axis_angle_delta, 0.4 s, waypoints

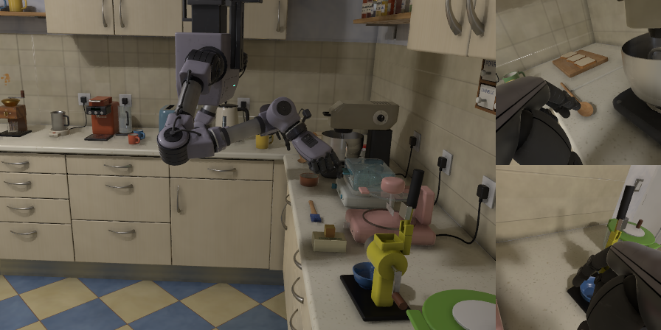R 475 -415 1149, 29 29 -91, 74 -67 2, 42, tips 15 7 124, 24 85 126, 5 44 74, -11 40 66, -27 38 60. L 283 375 1042, 37 16 -91, -1 -98 -18, 96, tips 15 12 123, 26 -105 124, 5 -106 125, -16 -106 122, -40 -102 103. Base. Camera 495 -1709 1539, -19 94 -28, 98 20 2

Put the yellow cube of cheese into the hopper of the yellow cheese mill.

right position: -2.4 2.0 -10.1; rotation: 0.20 -0.11 -0.97 28.6; gripper: 4.2; thumb: 0.0 0.0 0.0; index: 0.0 0.0 0.0; middle: 0.0 0.0 0.0; ring: 0.0 0.0 0.0; little: 0.0 0.1 0.0
left position: 0.0 0.0 0.0; rotation: -0.77 -0.35 -0.53 0.1
base: 0.0 0.0 0.0
